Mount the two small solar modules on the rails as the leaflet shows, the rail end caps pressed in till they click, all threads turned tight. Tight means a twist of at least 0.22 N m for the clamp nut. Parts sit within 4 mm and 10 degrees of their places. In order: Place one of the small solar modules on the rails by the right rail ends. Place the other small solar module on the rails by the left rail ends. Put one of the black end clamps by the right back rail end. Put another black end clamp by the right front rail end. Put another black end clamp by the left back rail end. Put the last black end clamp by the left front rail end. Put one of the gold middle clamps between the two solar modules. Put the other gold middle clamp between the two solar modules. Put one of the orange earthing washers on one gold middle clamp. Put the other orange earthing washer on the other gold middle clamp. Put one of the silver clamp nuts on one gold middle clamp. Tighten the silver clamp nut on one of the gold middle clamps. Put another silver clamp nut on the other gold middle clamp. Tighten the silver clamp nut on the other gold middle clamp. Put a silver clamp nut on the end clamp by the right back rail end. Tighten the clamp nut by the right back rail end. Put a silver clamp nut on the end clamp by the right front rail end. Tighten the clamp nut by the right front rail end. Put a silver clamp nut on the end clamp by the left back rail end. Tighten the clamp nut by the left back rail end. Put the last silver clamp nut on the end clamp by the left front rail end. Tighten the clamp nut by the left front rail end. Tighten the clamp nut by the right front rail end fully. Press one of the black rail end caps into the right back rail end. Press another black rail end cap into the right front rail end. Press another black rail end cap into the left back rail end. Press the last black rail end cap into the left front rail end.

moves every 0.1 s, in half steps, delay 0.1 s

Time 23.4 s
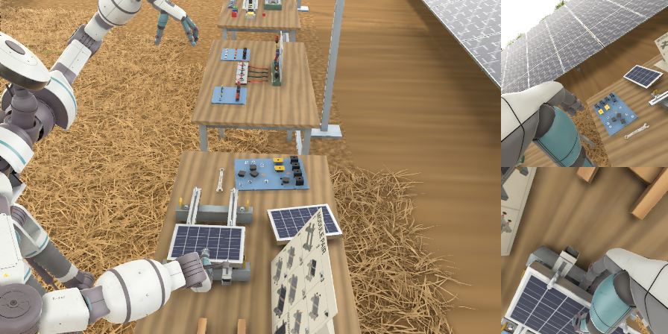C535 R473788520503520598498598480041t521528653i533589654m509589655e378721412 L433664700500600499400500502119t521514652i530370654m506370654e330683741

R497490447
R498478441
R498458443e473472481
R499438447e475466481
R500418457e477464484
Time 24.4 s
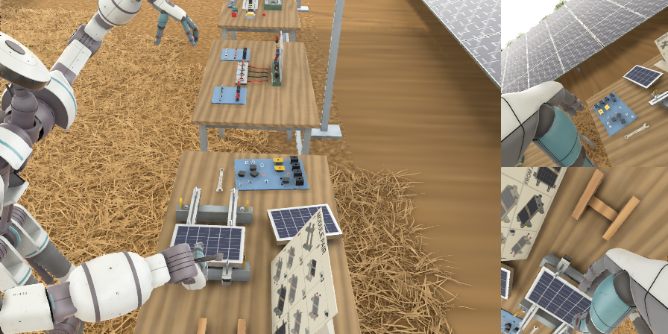C535 R470755497501524597507597476041t521528653i533589654m509589655e362707403 L434664701500600499400500502119t521514652i530370654m506370654e330683741

R447454432482480456500
R442460427478476453500
R442468427474476453500
R441472430469474456500
R443474433467472459500
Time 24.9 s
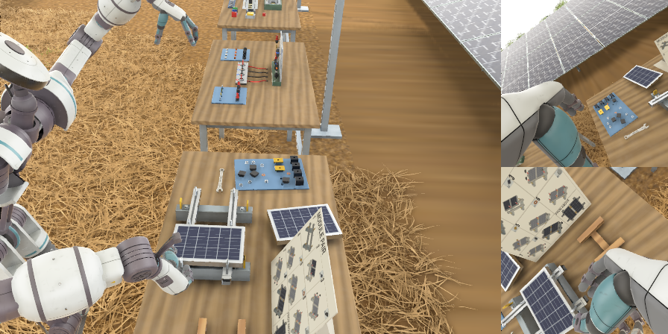C535 R457747480497542591546581464041t521528653i533589654m509589655e341701397 L433664700500600499400500502119t521514652i530370654m506370654e330683741

R445476435464472461500
R447478435462470463500
R446482437459470466500
R448484440459468470500e422484504
R448486442458468474500e424490507
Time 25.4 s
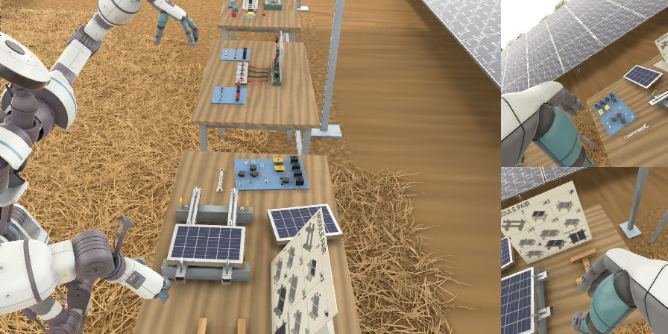C535 R441742460494575566581542460041t521528653i533589654m509589655e313692397 L433664700500600499400500502119t521514652i530370654m506370654e330683741

R449488444458468476500
R451492446455466478500
R451496446455464482500
R450496448454464484500
R454498451456466486500
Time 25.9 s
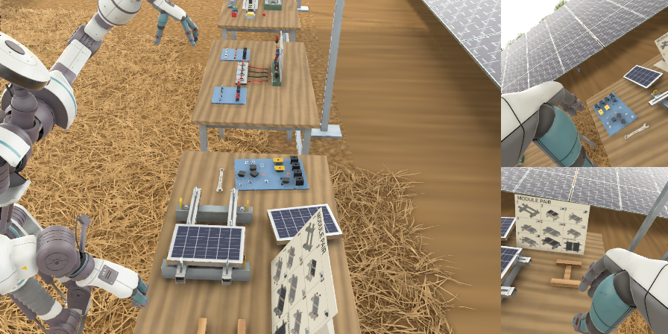C535 R429741446495594533596513475041t521528653i533589654m509589655e298689399 L433664700500600499400500502119t521514652i530370654m506370654e330683741

R456500453457466488500
R464502461463472491500
R474502473472480495500e468498510
R486502485484488497500
R495502493
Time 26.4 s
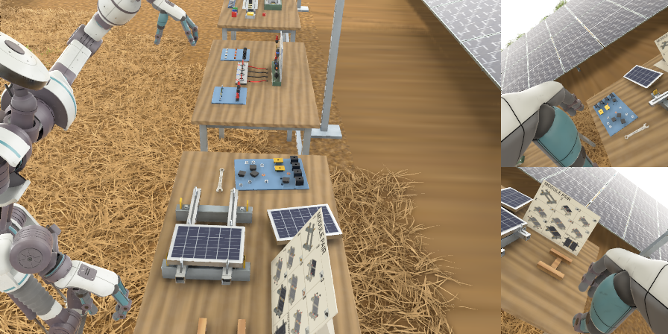C535 R420741435500600500600500498041t521528653i533589654m509589655e283686403 L433664700500600499400500502119t521514652i530370654m506370654e330683741

hold
R500500500
hold
hold
hold
hold
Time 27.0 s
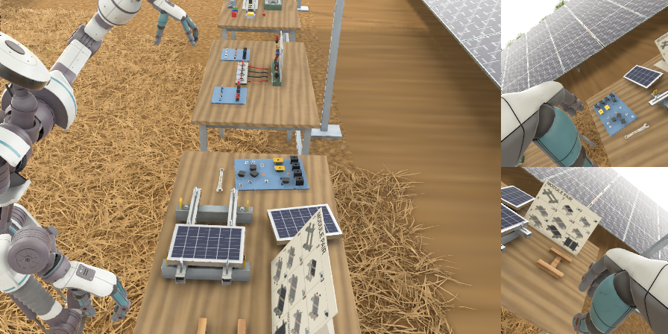C535 R420741434500600500600500499041t521528653i533589654m509589655e283686403 L433664700500600499400500502119t521514652i530370654m506370654e330683741

Li502500500m501500500
Li503500500m502500500
Li503500500m503500500
hold
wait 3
L502506486497498495500t500499500i500504501m500502500
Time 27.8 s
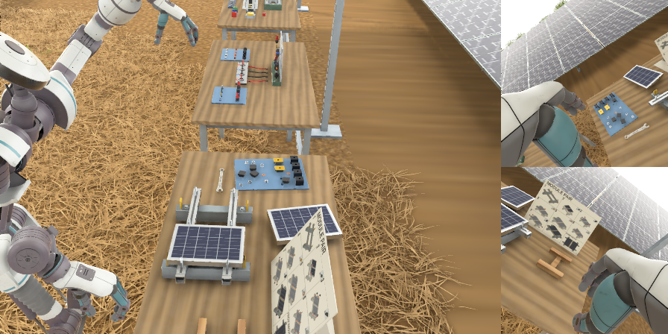C535 R420741434500600500600500498041t521528653i533589654m509589655e283686403 L433664700500600499400500502119t521514652i533371654m509370654e330683741

L508514469492498490500t500495501i500508501m500505500
L514528446487496483500t500492501i500510500m500508500
L519538428480494476500t500490501i500510500m500510500
L525550417474492477500t500490500i501510500m500511500
L530554414469492480500t500490500i501510500m500511500
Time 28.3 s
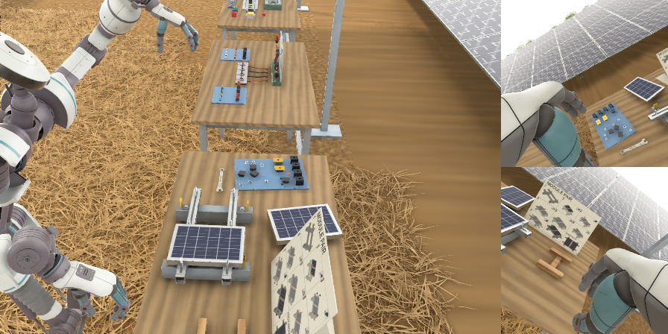C535 R420741434500600500600500498041t521528653i533589654m509589655e283686403 L436669690511599491401511498105t522505653i533383654m509378654e335697741

L536556415466492488500t500490500i500510500m500511500
L539560418461492491500t500489500i500510500m500510500
L546562423458492496500t500489500i500511500m500510500
L552566428455492502500t500489500i500511500m500511500
L557564433454490506500t500489500i500511500m500511500
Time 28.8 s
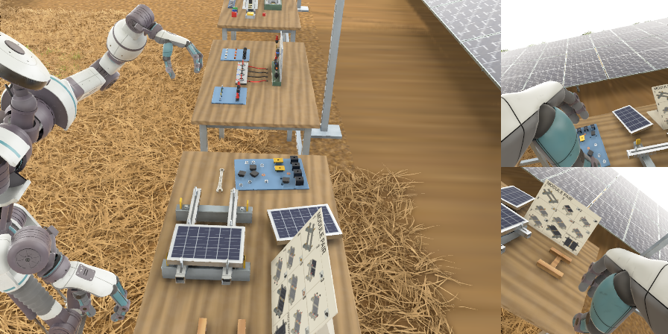C535 R420741434500600500600500498041t521528653i533589654m509589655e283686403 L448685665524588459403518483068t522487653i534401655m509397654e345723737

L560566436454490510500t500490500i500505500m500511500
L564566438455492512500t500491500i500504500m500505500
L568568441454492516500t500498500m500504500
L573570446456492520500t500498500i500502500
L576570451457492525500i500502500m500502500
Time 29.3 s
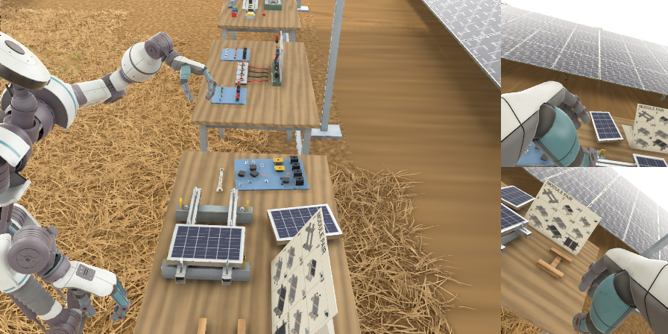C535 R420741434500600500600500498041t521528653i533589654m509589655e283686403 L465702647519567428404497472045t522475653i534410655m509409654e355738730

L580570453460492527500t500491499i499505499m500505499
L582570454462492530500t499500500i500501500m501500500e567566445
L583570456466492532500t500501500i500499500m500499500e570558441
L583570458469490535500e570548441
L584566462473490538500
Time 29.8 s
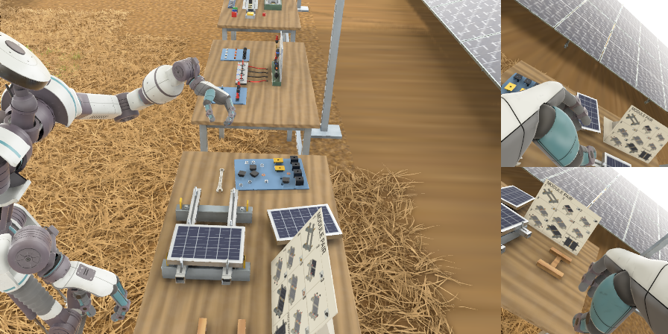C535 R420741434500600500600500498041t521528653i533589654m509589655e283686403 L485719634509543410412461473041t521473653i534412654m509411654e372754716

L584570462476490540500i500499500
L586568465483488540500
L587568469487488540500
L587566471490486543500
L586566473494486544500
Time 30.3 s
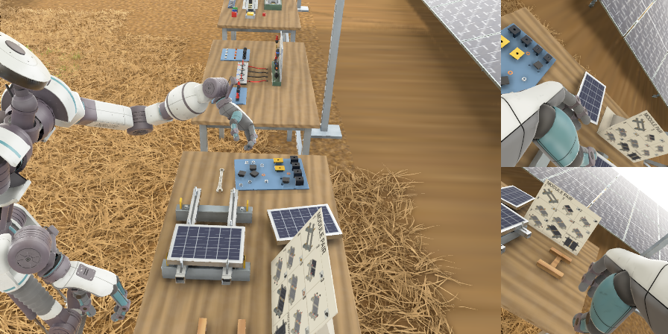C535 R420741434500600500600500498041t521528653i533589654m509589655e283686403 L507736624504527404435428477043t521473653i534411654m509411654e392758700

L588566475498484542500
L589566478503482541500
L589564481507480540500
L590562484513478539500
L592560488518478536500
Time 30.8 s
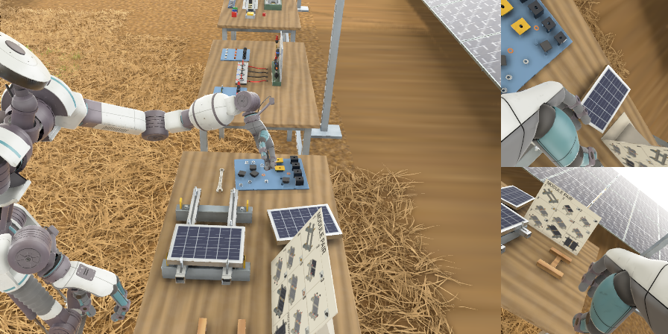C535 R420741434500600500600500498041t521528653i533589654m509589655e283686403 L530753617507529405471409470043t521473653i534411654m509411654e413751682

L591560492523476533500
L590560496525474529500
L584560497526476525500
L565564500523480518500
L542570502518486513500
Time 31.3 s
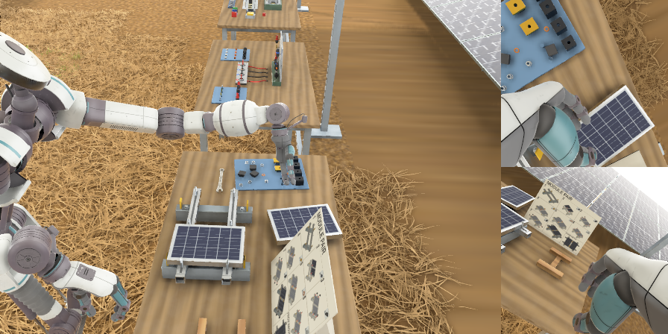C535 R420741434500600500600500498041t521528653i533589654m509589655e283686403 L552770615513549414504413451043t521473653i534411654m509411654e433734658

L522576504
L509572504504496501500
L501560504
L500538502502498498500
L500516502
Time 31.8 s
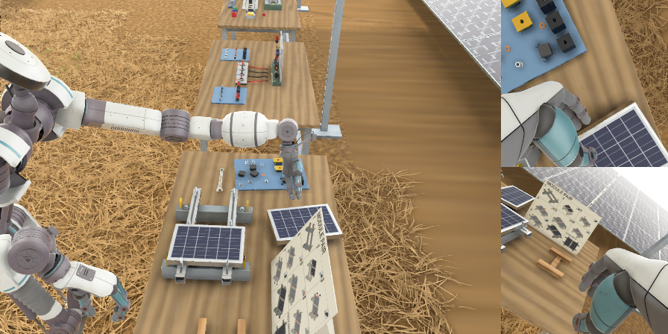C535 R420741434500600500600500498041t521528653i533589654m509589655e283686403 L556788615515554417510416447043t521474653i534411654m509411654e435734650

L500506502
hold
hold
L501500494
L504502491
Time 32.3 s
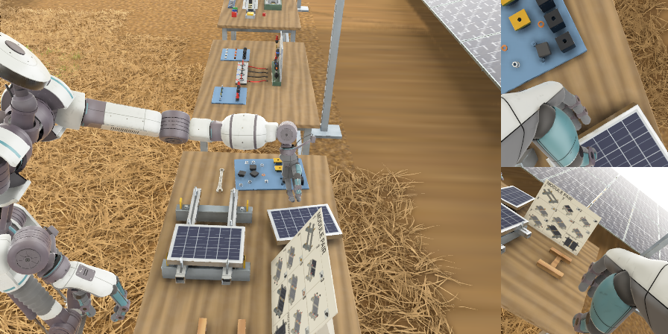C535 R420741434500600500600500498041t521528653i533589654m509589655e283686403 L556789615515555418510416446043t521474653i534411654m509411654e435735650

L504516487500502500500
L502532488
L502546488
L502548490
L502536486
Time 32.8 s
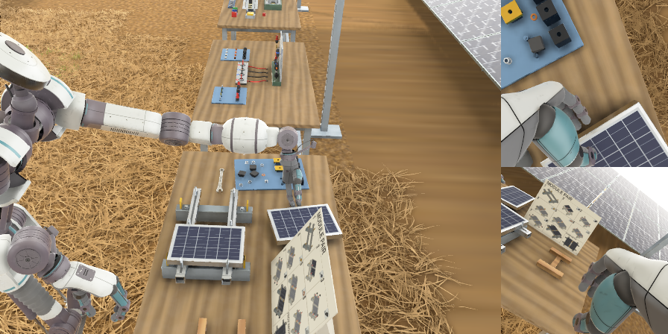C535 R420741434500600500600500498041t521528653i533589654m509589655e283686403 L557795612515554417510416446043t521474653i534411654m509411654e436735646

L504522478
L505508470
L506502469
L505502472
L506502481
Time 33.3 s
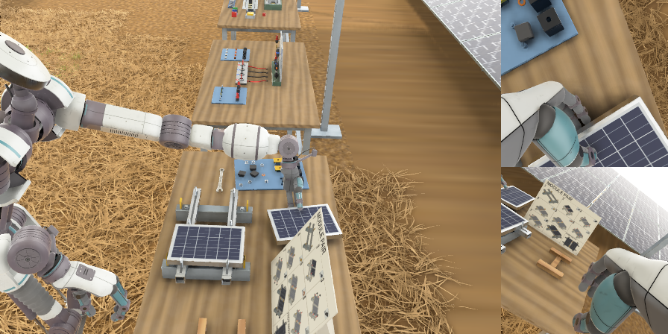C535 R420741434500600500600500498041t521528653i533589654m509589655e283686403 L558800606515555417510416446042t521474653i534411654m509411654e438733638

L503502492m501499501
hold
hold
Lt500499500i500501500m500501500
Lt500495500i500505500m500505500
Lm500505500
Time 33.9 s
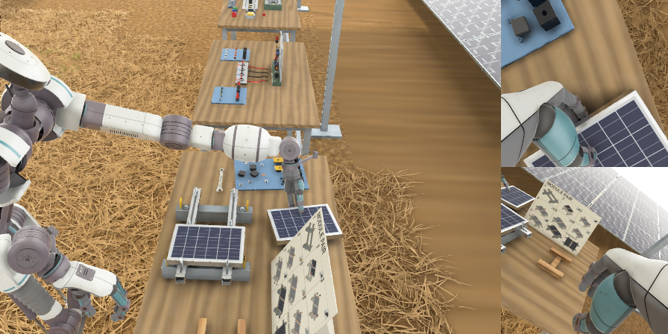C535 R420741434500600500600500498041t521528653i533589654m509589655e283686403 L558800604515555418510416446041t522473653i534411654m509412655e438733637

Lt500496500i500505500m500505500
Lt500496500i500505500m500506500
Li500505500m500502500
Lt500496500i500499500m500500499
Lt500496500
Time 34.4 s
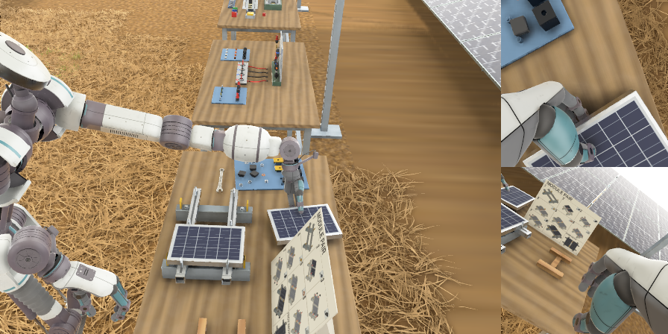C535 R420741434500600500600500498041t521528653i533589654m509589655e283686403 L558801604515555418510416446029t522467653i534418655m509418655e438733637

Lt500496500
Lt500501500i500501500
Lt500498499i500504499m499503499
Lt500495499i499505499m499505499
L500498500498500500500t500492498i499505499
L498496500492500499500
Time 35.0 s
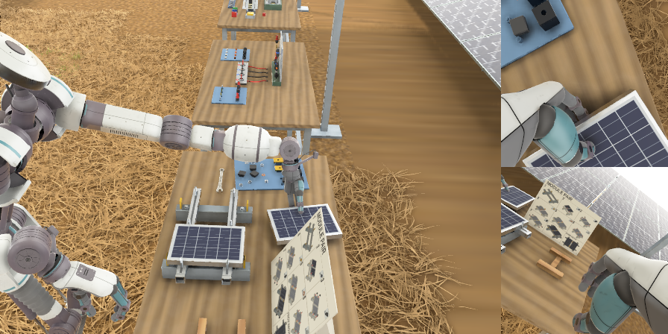C535 R420741434500600500600500498041t521528653i533589654m509589655e283686403 L559801604515554417510416447026t522463653i533417654m509418655e438733637

L498492502484500497500t501493498i500505499m500505498
L499490504472500495500
L501486506465500494500
L499486506463500493500t500496499
L499486504463500493500m500504499
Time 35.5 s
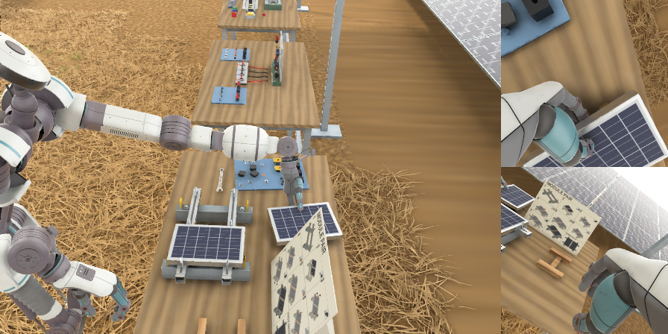C535 R420741434500600500600500498041t521528653i533589654m509589655e283686403 L559797604517532407506405469020t522459652i534419654m509419654e436736642

L500490502469500494500
L500490500476500496500i499503499m500504499
L498494498486500498500
L498498500
Lt500496500
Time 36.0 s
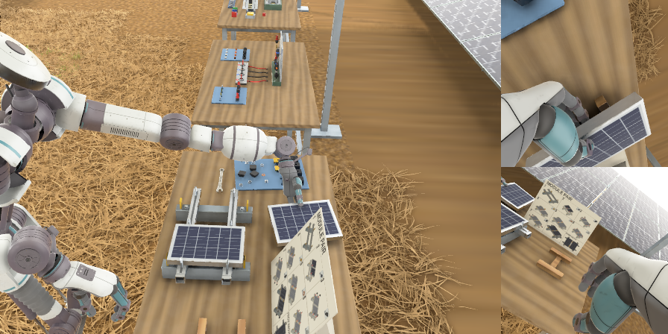C535 R420741434500600500600500498041t521528653i533589654m509589655e283686403 L558795604517513402503401487019t522459652i533420654m509420654e437735642

Li500503500
Lt500496499
Lt500496499i500504500m500505499
Lt501486496i499509498m499510497
Lt502473490i498516495m499516494
L500494500t504465484i498519493m499519491
L500484500498500500500
L500468500494500499500t504465484i497520493m498520491
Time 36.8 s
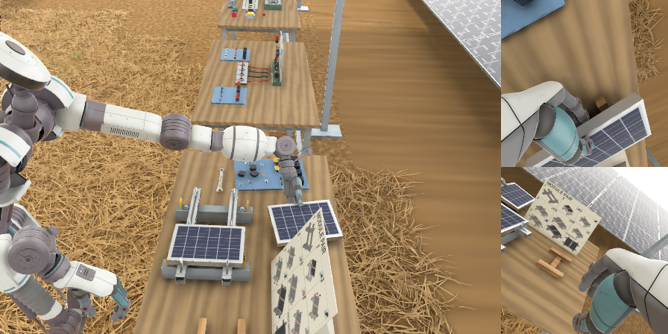C535 R420741434500600500600500498041t521528653i533589654m509589655e283686403 L559794604517514403503401486016t522457652i534421654m510421654e436736642

L500450502490500498500e489514528
L500430502487500496500m498519492e488512534
L498414502485500495500t504463483e490508533
L498406500480500496500e491502525
L498408500480500496500e496500520
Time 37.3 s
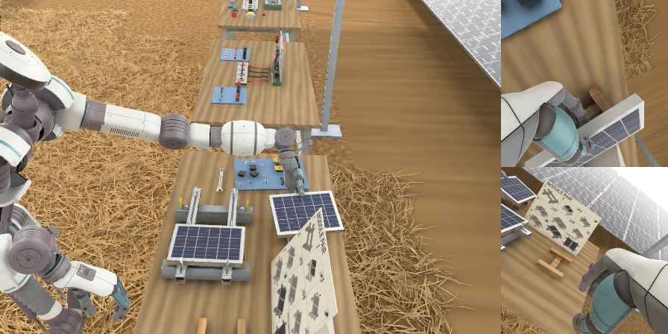C535 R420741434500600500600500498041t521528653i533589654m509589655e283686403 L559778605518506402501400494016t522459653i533422654m508422653e433738650

L496410499480502496500e494502519
L490414500482502497500
L475430504484502497500
L457446502486504498500
L438466503490506498500
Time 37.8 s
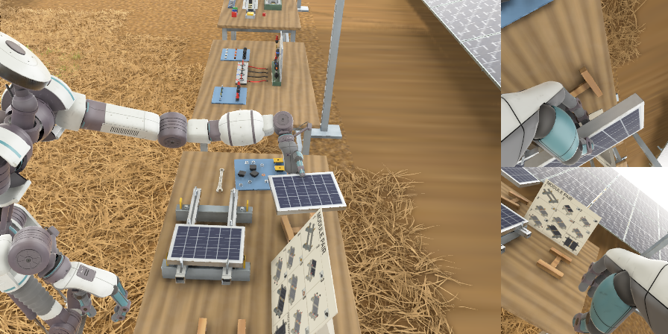C535 R420741434500600500600500498041t521528653i533589654m509589655e283686403 L557758605517494402499400506016t522459653i533422654m508422653e431741655

L422482504492506499500
L412492504494508499500
L406498505494508499500
L406498505496510499500
L406500505496510501500e439550546
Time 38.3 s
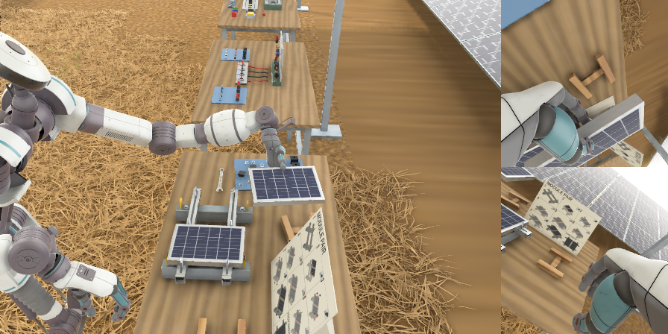C535 R420741434500600500600500498041t521528653i533589654m509589655e283686403 L537753606513491401499400508016t522459653i533422654m508422653e417758667

L406498503494510499500
L406500505494508499500t503463483m500517494
L408498506496508499500
L408498506496510501500
L408498506496510501500
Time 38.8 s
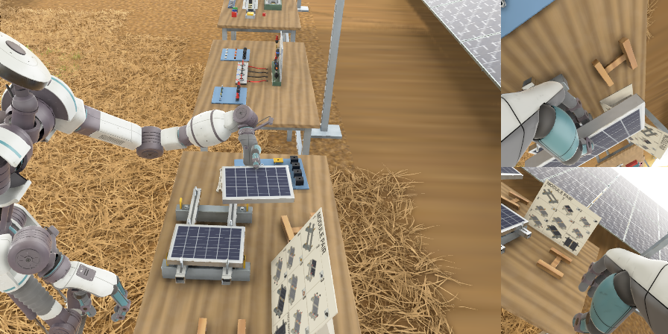C535 R420741434500600500600500499041t521528653i533589654m509589655e283686403 L513753608508491401499400509016t522459653i533422654m510422653e400770679

L408500504496510499500
L408500506496508499500
L408500506496508501500
L416502505496508501500
L428508503496508499500
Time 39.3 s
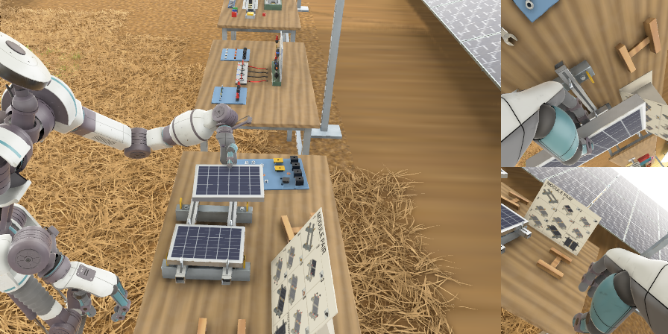C535 R420741434500600500600500499041t521528653i533589654m509589655e283686403 L486753610501491400500400509016t522459653i533422654m510422653e381778690

L449520503496506499500
L467530502
L484536501
L494542501
L498540500496502501500
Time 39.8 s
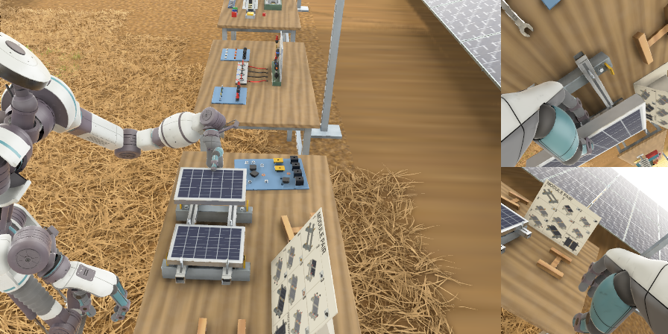C535 R420741434500600500600500498041t521528653i533589654m509589655e283686403 L476760610498491400500400509016t522459653i533422654m510422653e372782692

L500538500
L500528498
L500518500
L498508500
L498502500496500499500
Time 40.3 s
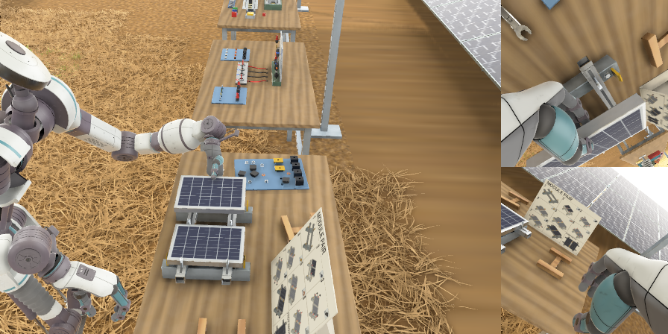C535 R420741434500600500600500498041t521528653i533589654m509589655e283686403 L476769610497490401501400510016t522459653i533422654m510422653e370784691

hold
hold
L500500500
L502504500
L502510500
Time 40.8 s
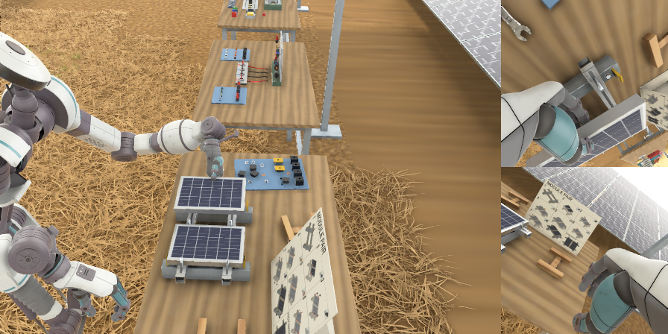C535 R420741434500600500600500498041t521528653i533589654m509589655e283686403 L476769610497490401500401510016t522459653i533422654m510422653e370784691

L502512500498500502500
L502514500
L502516500t503462483i498518494m498518493
L502522500
L500526500
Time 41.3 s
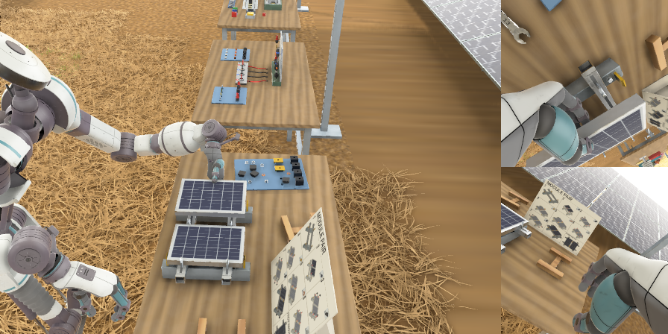C535 R420741434500600500600500498041t521528653i533589654m509589655e283686403 L476774610497490401501401510016t521459653i534422654m510422653e370785690

L500526500e492510490
L498526500498498500500e492510490
L498524500e491508492
L498526500e493508495
L500520500502500500500e498502498
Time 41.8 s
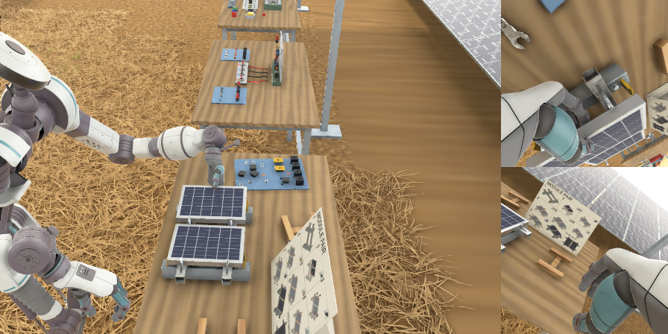C535 R420741434500600500600500498041t521528653i533589654m509589655e283686403 L476780610497490401501400510016t521459653i534422654m509422653e368786689

L500516502508500499500e503496505
L500508502516500499500e510486512
L498506502522500500500e513480517
L498502500527500499500
L500502500529500499500
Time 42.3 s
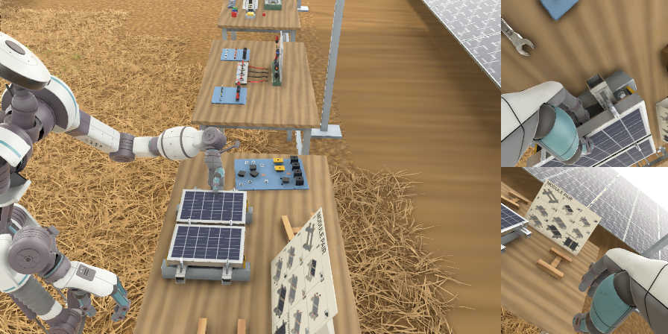C535 R420741434500600500600500498041t521528653i533589654m509589655e283686403 L476785611497504400501400496016t521457652i534421655m509421655e370783692

L500502500524500500500t504466484i497520493m498521491
L500502500516500499500
L500502502510500500500i497522492m498523489
Lt504469486
hold
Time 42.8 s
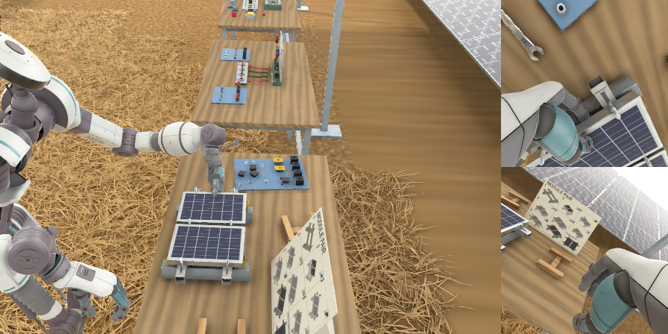C535 R420741434500600500600500498041t521528653i533589654m509589655e283686403 L476786611497519402501402481015t521454651i534419655m508419656e372780694

hold
L500502500504500499500t502484494i498512496m500512494
Lt500499500i499500500m500501500
L500500500t500501500i500499500m500499500
hold
Li500499500m500499500
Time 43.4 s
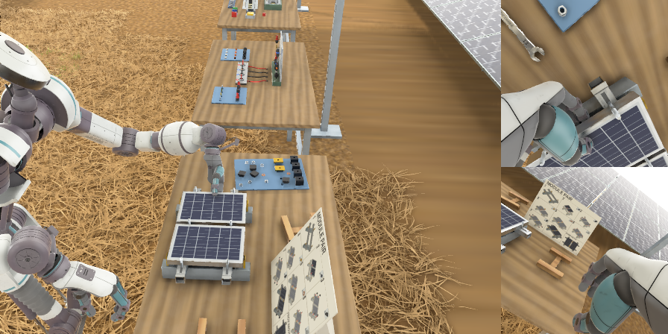C535 R420741434500600500600500498041t521528653i533589654m509589655e283686403 L476787611497520402500402480019t521457651i534417656m509417657e372780694

Lt500500499
Lt500504500i500495499m499495499
Lt500512501i500494499m500494498
Lt500516502
Lt500511502i499498500
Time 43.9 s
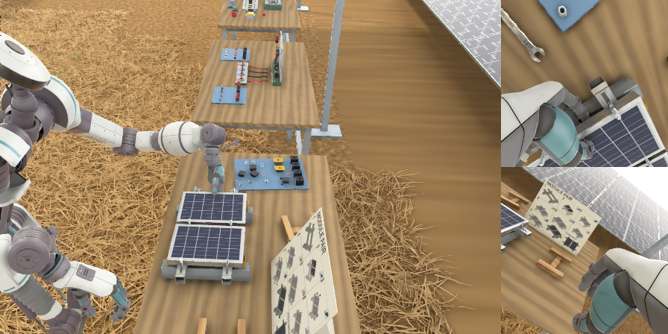C535 R420741434500600500600500498041t521528653i533589654m509589655e283686403 L476787611497521402500402479036t521468652i534411655m508411655e372779694

Lt500504501i499500500
Lm500501500
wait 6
L501500504
L500500512
L501500527
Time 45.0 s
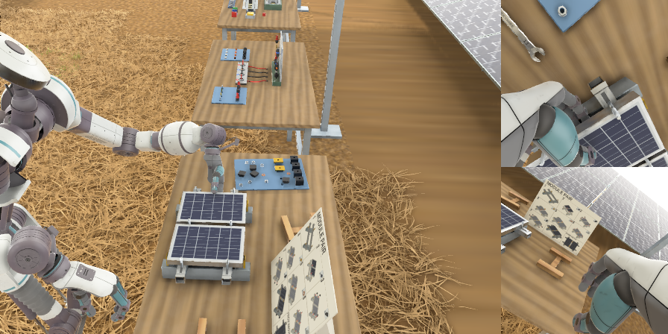C535 R420741434500600500600500498041t521528653i533589654m509589655e283686403 L476787611497521402500402479040t521472653i533411655m509412655e372779695

L501500541
L501492553
L502482559
L502464557
L503444553
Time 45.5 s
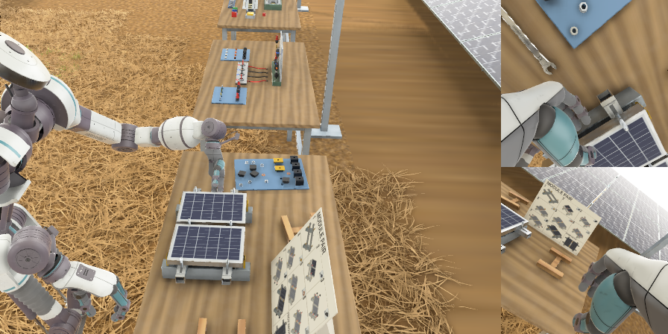C535 R420741434500600500600500498041t521528653i533589654m509589655e283686403 L477785622497521402500402479040t521472653i533411655m509412655e370776699

L500424545
L500408533
L500402524502502498500
L494404523503504492500e516450533
L484418532509508483500e495436552
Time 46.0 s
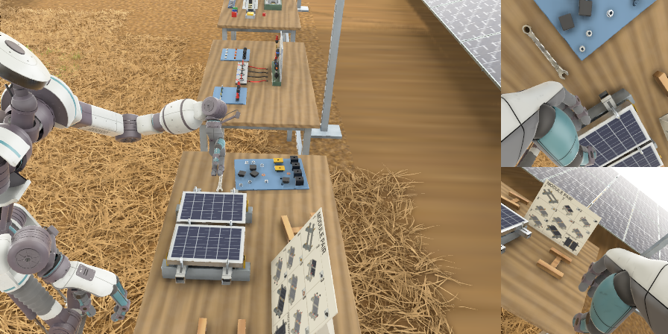C535 R420741434500600500600500498041t521528653i533589654m509589655e283686403 L477765633497521402499402479040t521472653i533411655m509412655e373767706

L472436542515514472500e474440556
L462452550521520463500
L454464555526524458500
L453468559528528456500
L451470558530530459500
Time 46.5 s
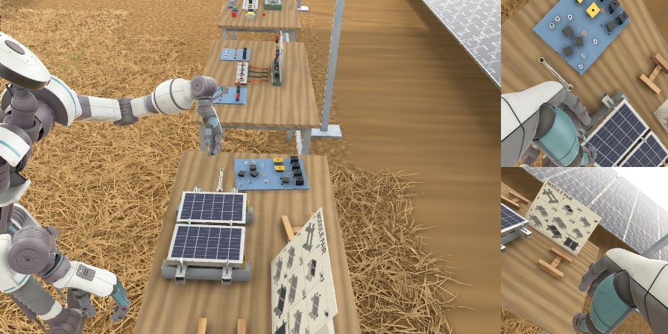C535 R420741434500600500600500499041t521528653i533589654m509589655e283686403 L468749646492541409466413464040t521472653i533411655m509412655e362751722

L451472558531532461500
L451474558533532461500
L449476558533534463500e428456536
L447476557534536468500e430466528
L447480557536536470500e434478519
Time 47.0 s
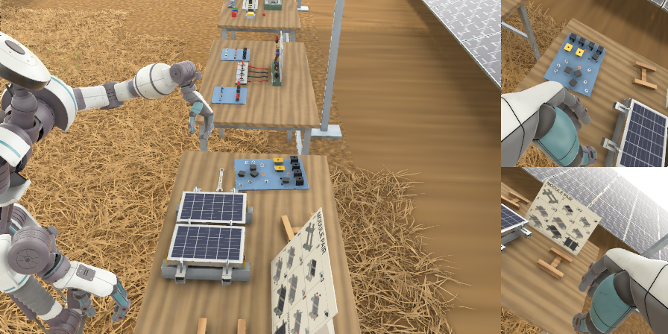C535 R420741434500600500600500499041t521528653i533589654m509589655e283686403 L454743662487569429428444459040t521472653i533411655m509412655e344739732

L449480558538536472500e437498511
L447486559537536474500
L444488561539538475500
L442490565541538477500
L439492566542538479500
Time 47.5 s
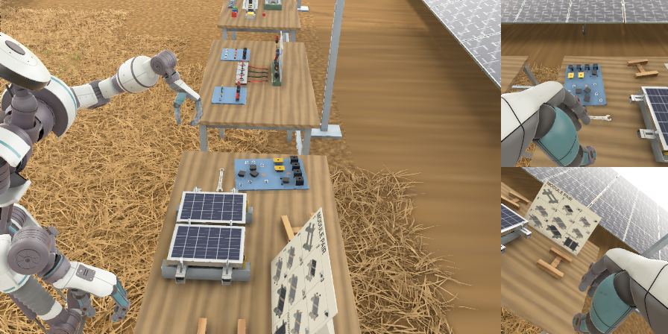C535 R420741434500600500600500498041t521528653i533589654m509589655e283686403 L440740680490592461406478473040t521472653i533411655m509412655e328745732

L439494566542536481500
L440498562539534485500
L450502554533530488500
L464504540524522492500
L480504523515512497500
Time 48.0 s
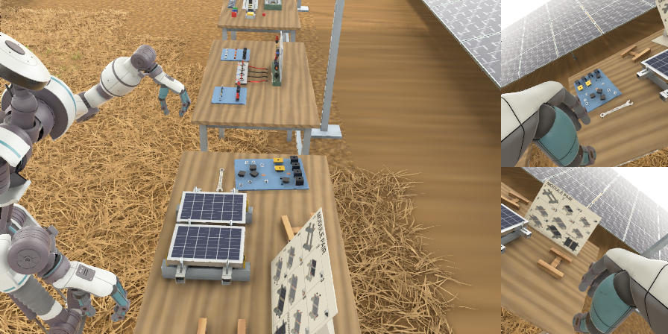C535 R420741434500600500600500499041t521528653i533589654m509589655e283686403 L426739697499600496400499498040t521472653i533411655m509412655e315757725

hold
hold
hold
L500500500
hold
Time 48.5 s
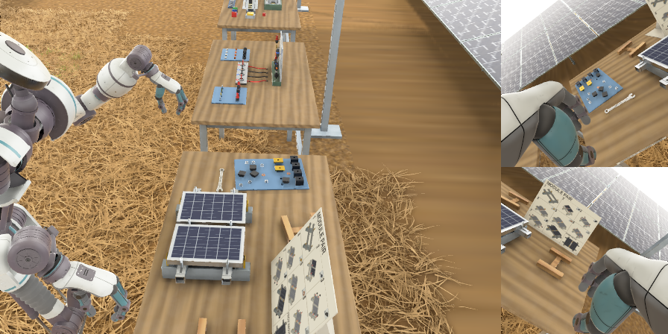C535 R420741434500600500600500498041t521528653i533589654m509589655e283686403 L424740699500600500400500501040t521472653i533411655m509412655e315757725

B500503500
B500506500
B500509500
B500512500
B500515500
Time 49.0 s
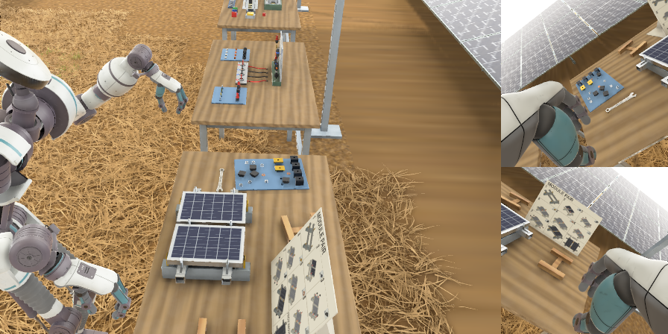C535 R420741437500600500600500499041t521528653i533589654m509589655e283686405 L424740702500600500400500501040t521472653i533411655m509412655e315757727

B500517500
B500520499
B501523499
B501525499
B500527500
